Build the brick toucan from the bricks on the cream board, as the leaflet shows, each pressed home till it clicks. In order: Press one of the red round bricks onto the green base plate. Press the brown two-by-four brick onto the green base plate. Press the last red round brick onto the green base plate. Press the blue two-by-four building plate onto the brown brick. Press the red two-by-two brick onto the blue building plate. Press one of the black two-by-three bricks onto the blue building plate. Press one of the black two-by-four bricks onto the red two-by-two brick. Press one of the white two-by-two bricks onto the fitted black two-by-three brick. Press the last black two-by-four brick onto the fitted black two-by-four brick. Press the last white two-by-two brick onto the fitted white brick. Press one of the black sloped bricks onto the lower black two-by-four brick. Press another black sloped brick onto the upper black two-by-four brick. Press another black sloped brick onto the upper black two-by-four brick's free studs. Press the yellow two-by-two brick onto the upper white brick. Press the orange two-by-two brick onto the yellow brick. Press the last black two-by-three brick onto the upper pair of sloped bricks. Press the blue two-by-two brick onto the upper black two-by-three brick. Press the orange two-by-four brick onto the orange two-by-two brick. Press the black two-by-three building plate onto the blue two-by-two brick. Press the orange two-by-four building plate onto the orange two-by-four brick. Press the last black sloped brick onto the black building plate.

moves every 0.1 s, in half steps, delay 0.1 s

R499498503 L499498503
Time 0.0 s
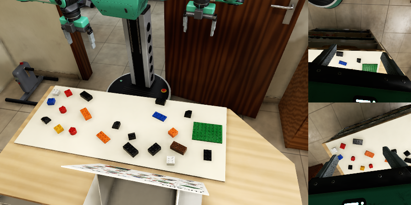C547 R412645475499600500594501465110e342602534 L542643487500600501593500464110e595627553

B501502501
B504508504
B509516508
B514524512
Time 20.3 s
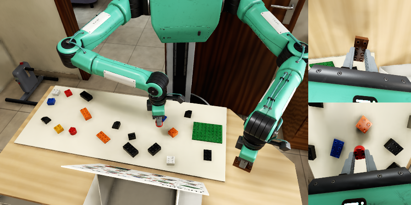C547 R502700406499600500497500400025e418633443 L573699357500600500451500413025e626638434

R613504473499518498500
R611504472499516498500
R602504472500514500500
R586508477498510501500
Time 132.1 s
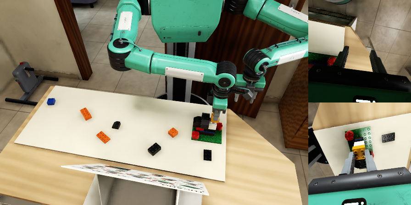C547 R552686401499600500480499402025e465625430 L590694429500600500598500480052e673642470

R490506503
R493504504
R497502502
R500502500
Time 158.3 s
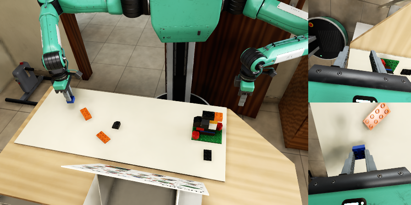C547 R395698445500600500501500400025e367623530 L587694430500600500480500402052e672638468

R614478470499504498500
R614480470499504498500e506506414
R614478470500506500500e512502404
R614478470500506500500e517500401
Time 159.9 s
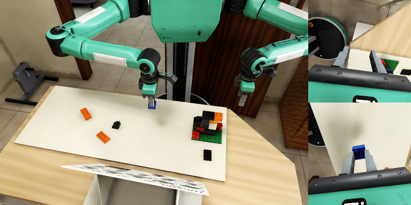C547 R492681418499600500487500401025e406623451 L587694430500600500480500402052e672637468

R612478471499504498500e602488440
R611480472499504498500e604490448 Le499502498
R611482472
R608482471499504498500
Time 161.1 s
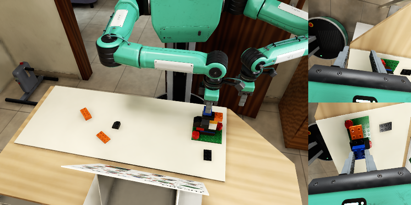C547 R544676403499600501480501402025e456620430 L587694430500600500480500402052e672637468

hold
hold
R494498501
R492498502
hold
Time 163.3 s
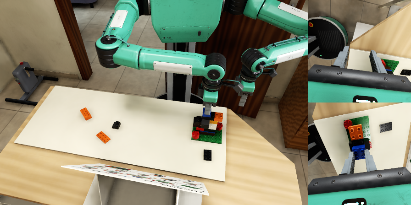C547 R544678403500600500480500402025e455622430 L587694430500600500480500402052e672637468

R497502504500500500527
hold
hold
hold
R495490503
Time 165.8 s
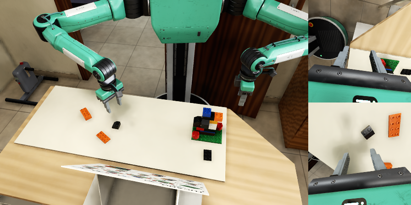C547 R439698428500600500429500430052e374627495 L587694431500600500480500402052e672638468

R388526529500516500500
R394526528500516500500
R404522525498514501500
R423516518499510503500
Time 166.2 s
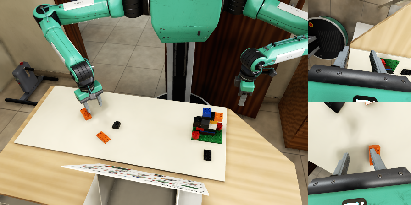C547 R415704434501600500421500439052e369626514 L587694431500600500480500402052e672638468

R446510514501506502500
R470506508
hold
R499498503
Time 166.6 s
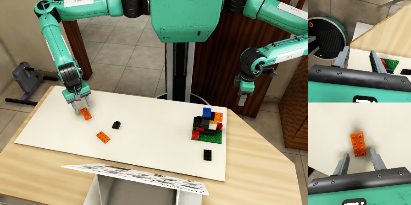C547 R404707437500600500418500442052e368625518 L587694430500600500480500402052e672638468

hold
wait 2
R503498501
R505498502
R505498502
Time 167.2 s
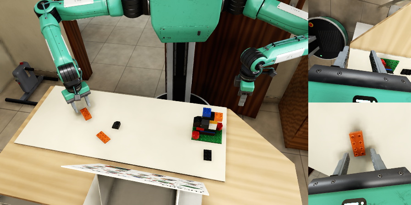C547 R405707437500600500418500442052e368626518 L587694430500600500480500402052e672638468

hold
R503498501
hold
hold
R501502502
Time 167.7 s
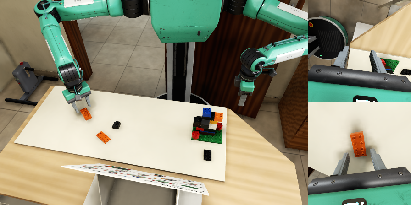C547 R405707436500600500418500442052e368626518 L587694430500600500480500402052e672638468

R501510502500502500500
R501514502
R501514502
R501508502
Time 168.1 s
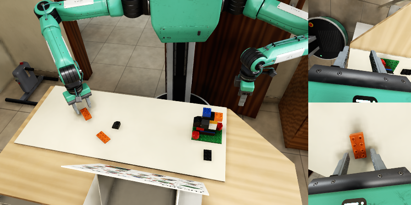C547 R405710436500600500418500443052e368626517 L587694430500600500480500402052e672638468

hold
hold
R501498502500500500460
R501498502500500500460
R501498502500500500460
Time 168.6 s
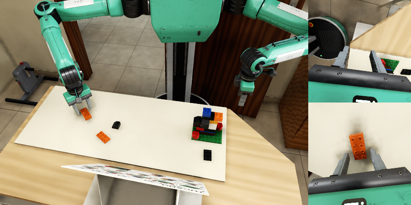C547 R405710436500600500418500443037e368626516 L587694431500600500480500402052e672638468

R501498502500500500473
hold
hold
R507484501
R518470499
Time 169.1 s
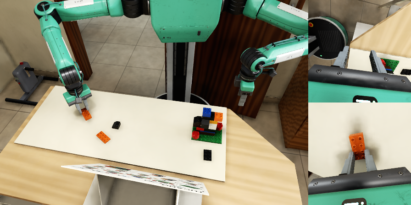C547 R405710436500600500418500443025e368626516 L587694430500600500480500402052e672638468

R542460493498498501500
R567456485500492500500
R590456481500488500500e512498436
R604456476500488500500
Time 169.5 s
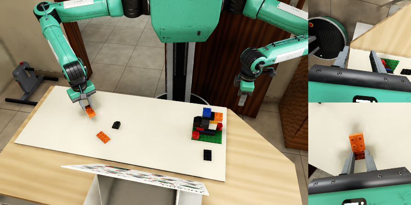C547 R416702434500600500420500440025e370626509 L587694431500600500480500402052e672638468

R608458476500486500500
R609462477500486500500
R609464477499484498500
R609464477501484497500e541496406
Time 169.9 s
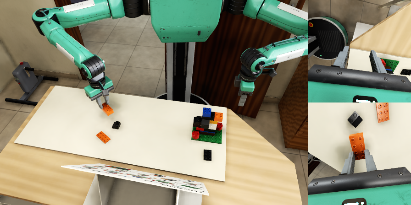C547 R440693428499600500427499432025e376626490 L587694430500600500480500402052e672638468

R608464476500484500500e550486401
R608464476500482500500
R609464477500482500500
R609464477500482500500
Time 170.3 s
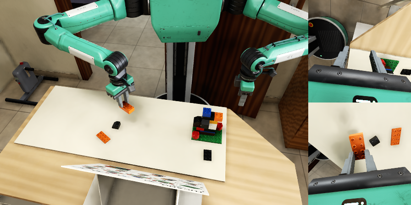C547 R464685422500600500437500423025e388624469 L587694430500600500480500402052e672638468

R606466477499480498500
R606466477499480498500
R606464477499482498500e586482424 Le499500498
R606464477500482500500e589480429
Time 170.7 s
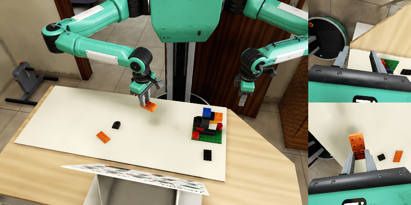C547 R488678416500600500449500414025e405621451 L587694430500600500480500402052e672638468

R606464477500482500500e594482435 Le499502498
R606466477499482498500e598484442
R607466478499484498500e596486450
R606462477499484498500e603480455
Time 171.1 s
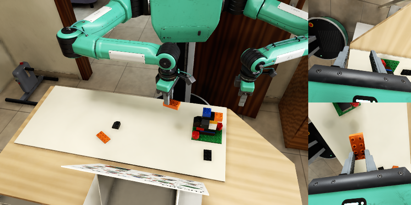C547 R512671411500600500461500408025e427617438 L587694430500600500480500402052e672637468

R606468477500484500500
R608474476500484500500
R608486476499486498500
R605502478499486498500
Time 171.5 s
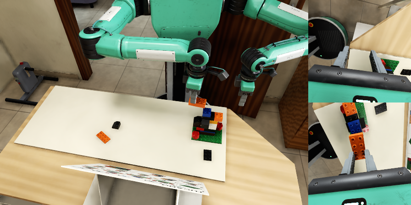C547 R536664405499600501472501404025e451614431 L587694430500600500480500402052e672638468

R584528482497488499500
R558550488497492499500
R527552494
R506540499
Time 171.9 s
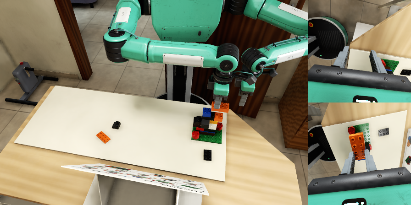C547 R553672401499600500480500402025e465618430 L588694430500600500480500402052e672638468

R498520501499500498500
hold
hold
hold
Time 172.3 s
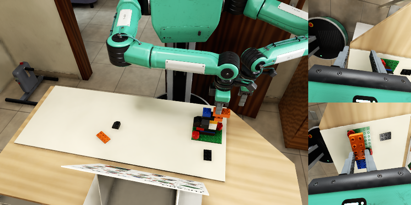C547 R554676401500600500480500402025e465620430 L587694430500600500480500402052e672638468

hold
hold
R494498501
R492498502
hold
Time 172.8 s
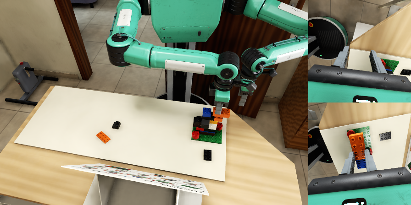C547 R553676401500600500480500402025e465620430 L587694430500600500480500402052e672638468

hold
hold
R495502503
R491506505
R491506505
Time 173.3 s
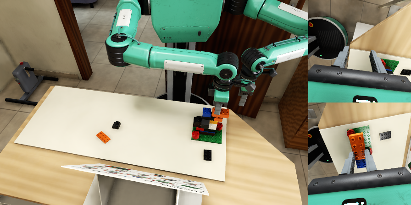C547 R552677401500600500480500402025e464620430 L587694430500600500480500402052e672638468

R493504504
R497502502
R500504500
R497518499
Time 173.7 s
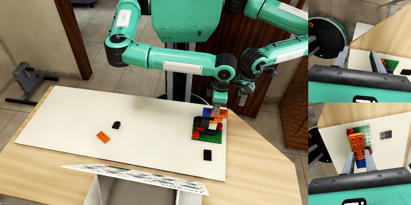C547 R552678401500600500480500402025e463621430 L587694431500600500480500402052e672637468

R496532500
R497530502
hold
R497512502
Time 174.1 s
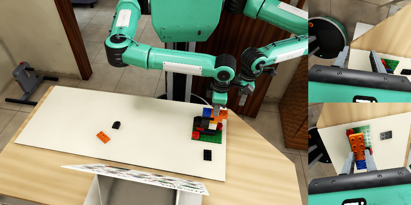C547 R552679401500600499480500402025e463621430 L587694431500600500480500402052e672638468

R497502502
R497498502
hold
hold
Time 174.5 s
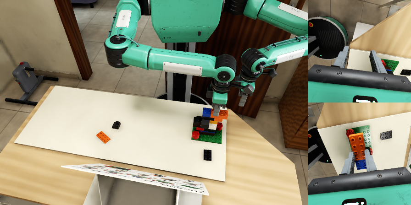C547 R552679401500600500480500402025e463621430 L587694430500600500480500402052e672638468

hold
R497498502500500500527
hold
hold
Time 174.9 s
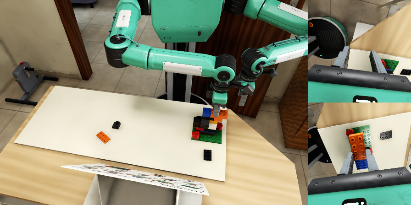C547 R551679401500600500480500402041e463621430 L587694430500600500480500402052e672638468

R499498503
R499496503 L498498501
R497482502 L496498489500506500500
R488468502 L493498472500512500500
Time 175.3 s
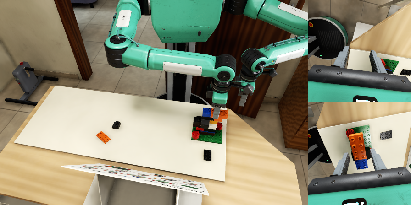C547 R551677401500600500480500402052e463621430 L587694429500600500479500402052e671638467

R461464504500504500500 L489498449499522498500
R430468503500506500500 L486500426499532498500
R404488501500510500500 L478500412500544500500
R388508501500512500500 L473498403500554500500
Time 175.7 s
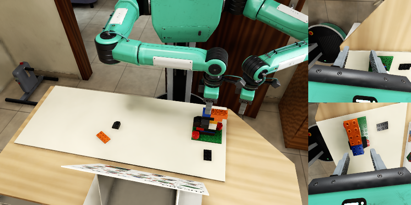C547 R541671401500600500477500403052e455618430 L585694416500600501460501408052e667638462

R385522503500514500500 L466498402497558499500
R386530505500514500500 L459500406497560499500
R388534506500514500500 L448500412497562499500e424492439
R387536504500516500500 L436500419497562499500
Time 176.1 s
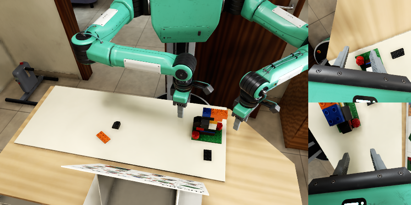C547 R513678401500600499465500406052e427621438 L576695392500600501421500439052e651638447

R387536504500516500500 L423500433497562499500
R387536504501516502500 L413502443499562498500
R389534503501518502500 L409508453500560500500
R391536502500518500500e428514555 L408520460498556501500
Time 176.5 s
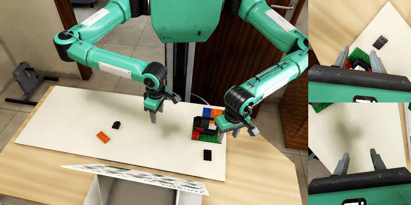C547 R488687402500600500453500412052e408625449 L558696379500600501402500482052e631637436

R391536502500516500500e433510556 L425538469497548499500
R391536502500516500500e438512558 L444550479497538499500
R392536504500516500500e446512556 L471546489498526501500
R392536504501516502500 L489536497498516501500
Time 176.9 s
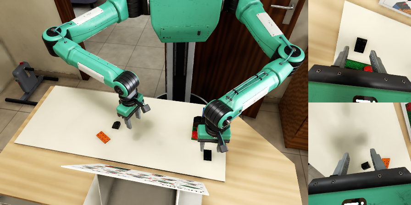C547 R463695402501600500442500418052e394628462 L545706373501600501401501511052e617641432

R391534502499514503500 L498518501
R394534503498512501500
R401532503500512500500
R414526503500510500500
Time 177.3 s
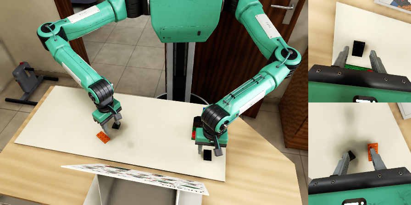C547 R439703402501600500434500424052e384630475 L544708373500600500401500514052e616642432

R439518502498506501500
R464510502498504501500
R482504501
hold
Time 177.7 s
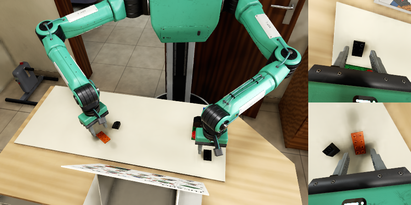C547 R429707402501600499432500427052e381631480 L545708373500600500401500514052e616642432

hold
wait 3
R506498503 L504498503
R508498502 L505498502
hold
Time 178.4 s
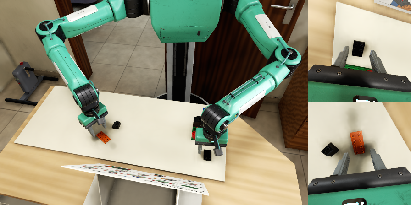C547 R430707402500600499432500427052e381631479 L545708373500600500401500514052e616642432

hold
hold
R501502502 L502504503
R501510502 L502510503500502500500
R501520502 L504520503
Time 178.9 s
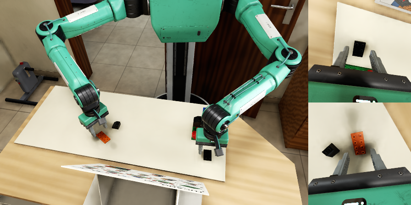C547 R430707402500600499432500427052e382631479 L545709373500600500401500514052e616643432

R501526502e508504486 L504524503
R501522502 L502520503
R501512502500502500500 L502514503
R502506503
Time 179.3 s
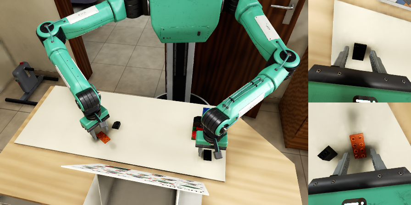C547 R430713402500600500432500427052e382632478 L545714373500600500401500515052e616646432

hold
hold
hold
R501498502501500502460 L504498503501500502460
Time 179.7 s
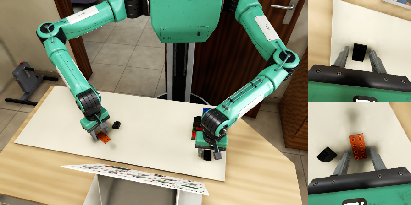C547 R430713402500600500431500427052e382632478 L545714373500600500401500515052e616646432

R501498502501500502460 L504498503501500502460
R503496501500500500460 L501498502500500500460
L501498502
hold
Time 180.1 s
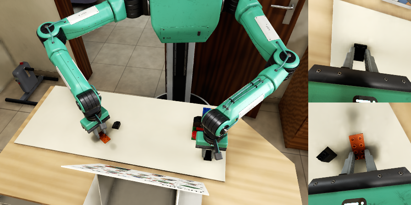C547 R430713402500600500431500427025e382632478 L545714373500600500401500515025e616646432

hold
hold
L502484503
L502468503500498500500e501482497
L502448503500484500500e502472495
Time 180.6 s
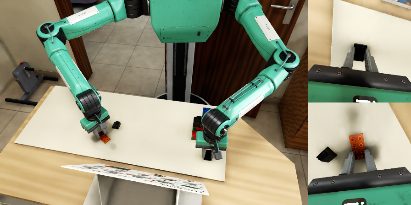C547 R430713402500600500431500427025e382632478 L545712373500600500401500515025e617644432

L501432506500466500500
R502498503 L501426511500450500500
L503424514500440500500
L506428519500438500500
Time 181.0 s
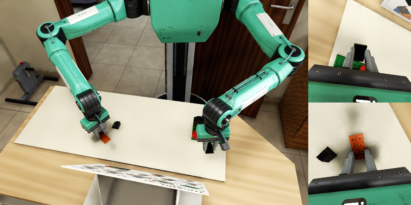C547 R430713402500600500431500427025e382632478 L545698375500600500401500485025e619638432

L506430522500438500500
L504436528503436501500e509474500
L505440534503436501500e512474500
L507446542500436500500e518482504
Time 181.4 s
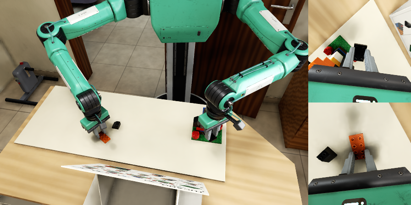C547 R430713402500600500431500427025e382632478 L546683379500600501420501440025e623632432

L508454551500436500500e522488506
L509458561503436501500e526492509
L510466570503438501500e526494509
L511480572500448500500
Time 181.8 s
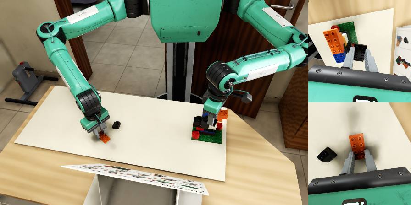C547 R430713402500600500431500427025e382632478 L547673391500600501457501410025e630629434

L510494566500460500500
L507510544503478501500
L505522520
L503516505
